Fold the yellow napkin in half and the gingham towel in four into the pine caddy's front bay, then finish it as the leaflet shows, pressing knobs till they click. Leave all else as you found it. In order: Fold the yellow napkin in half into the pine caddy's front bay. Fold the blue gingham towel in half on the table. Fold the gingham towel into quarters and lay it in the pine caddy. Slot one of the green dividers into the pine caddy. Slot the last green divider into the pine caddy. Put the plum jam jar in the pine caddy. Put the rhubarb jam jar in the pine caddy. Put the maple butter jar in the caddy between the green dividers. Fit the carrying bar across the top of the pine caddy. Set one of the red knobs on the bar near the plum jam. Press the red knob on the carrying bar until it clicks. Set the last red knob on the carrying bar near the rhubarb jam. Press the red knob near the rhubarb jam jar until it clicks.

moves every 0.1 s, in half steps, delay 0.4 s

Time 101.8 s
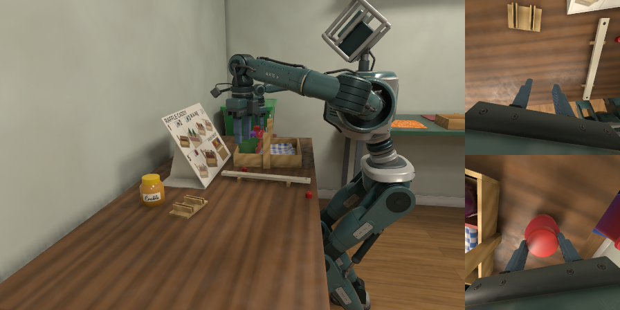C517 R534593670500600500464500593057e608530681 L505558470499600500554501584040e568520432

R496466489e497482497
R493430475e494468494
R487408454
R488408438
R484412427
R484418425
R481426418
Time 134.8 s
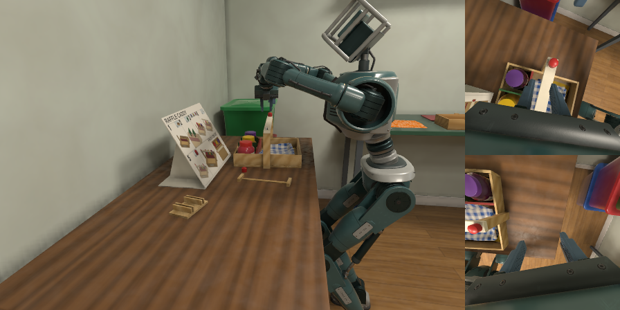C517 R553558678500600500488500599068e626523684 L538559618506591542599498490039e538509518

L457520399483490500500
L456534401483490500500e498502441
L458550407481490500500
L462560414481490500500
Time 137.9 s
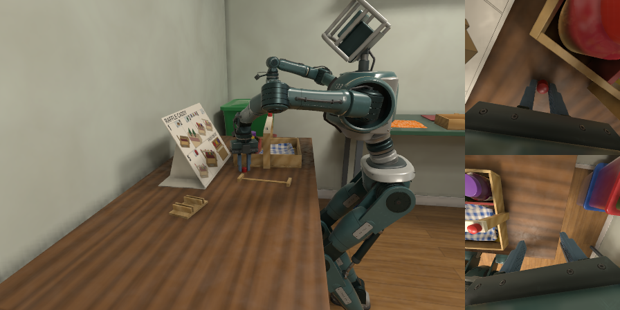C517 R553558677500600500488500599068e625523684 L508611550499600500598501520021e531526485

L504464501
L510428503
L515402505
L521398505e516446490
L524396508e517444494
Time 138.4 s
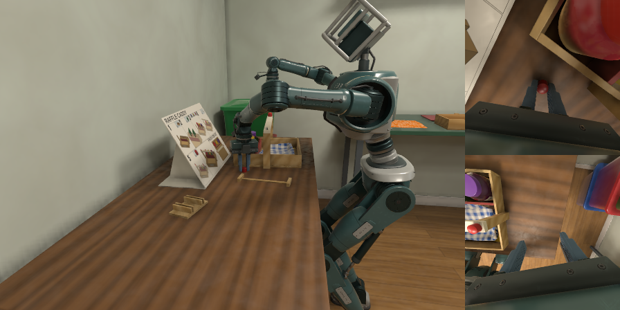C517 R553558678500600500488500599068e626523684 L509609550499600500598501520020e531525484

L527394511e518446496
L532398512e518450498
L539402514499502498500e519452500
L553410517e519454506
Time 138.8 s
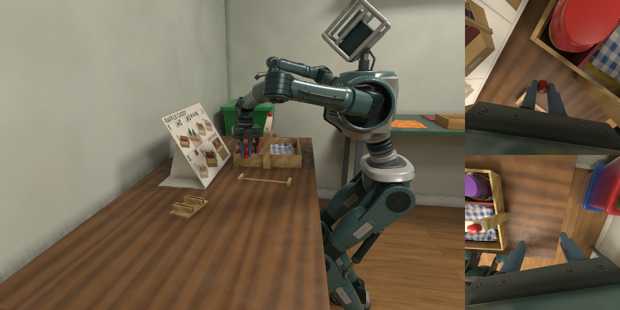C517 R553558678500600500488500599068e625523684 L513588552499600500598501520020e534514482

L563422522e520456510
L573444527e517462513
L572466527e512472517
L547486517
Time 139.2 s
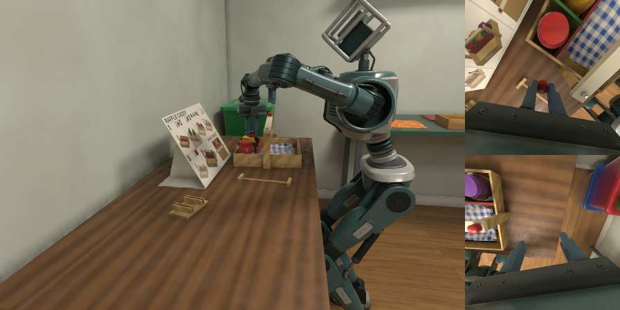C517 R553558678500600500488500599068e626523684 L521567555499600500598501519020e538504481

L517498505
hold
hold
hold
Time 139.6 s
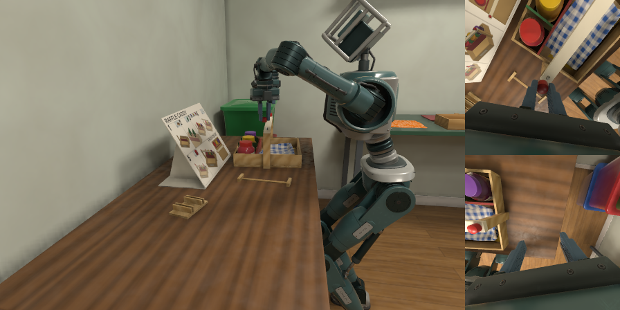C517 R553558678500600500488500599068e626523684 L534558559499600500598501519020e541497485

hold
L496518501
L492534503
L492536503
L496526501
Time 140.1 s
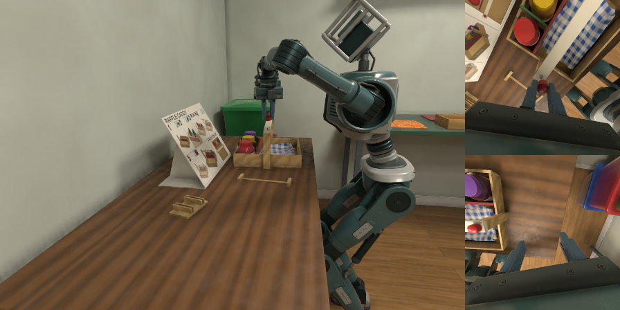C517 R553558678500600500488500599068e625523684 L534558559500600500598500519020e541498484

L500520500
L500518500
hold
hold
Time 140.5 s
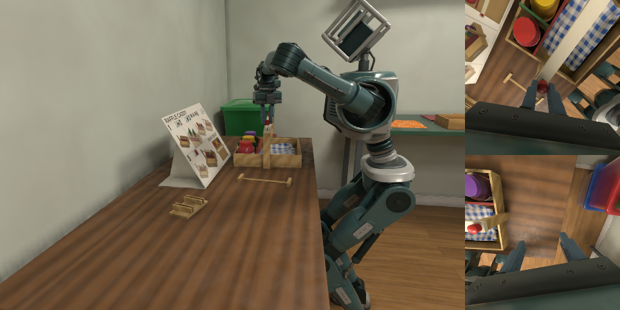C517 R553558678500600500488500599068e625523684 L533564560500600500598500519020e539500485

L500500500
hold
hold
L500502500
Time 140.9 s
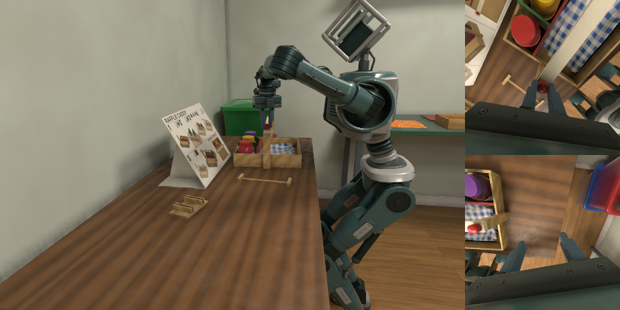C517 R553558678500600500488500599068e625523684 L533567560500600500598500519020e539502485

L500504500500500500510
L500502500500500500509
hold
L500500500
L500498500
L500484500
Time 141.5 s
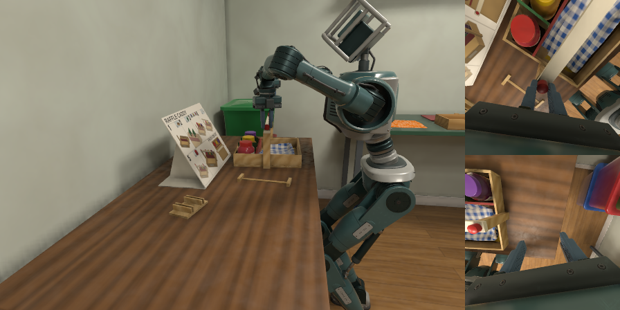C517 R553558678500600500488500599068e626523684 L533568560500600500598500519029e539502485

L500468500500500500477e510482498
L503472501
L503488501
hold
hold
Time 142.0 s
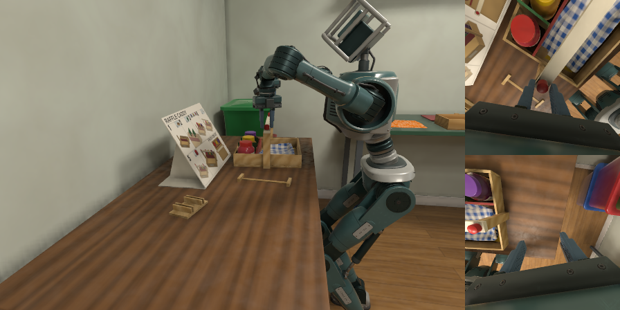C517 R553558678500600500488500599068e625523684 L533565560500600500598500519025e540500485

L500510500
L502518499
L502516499
hold
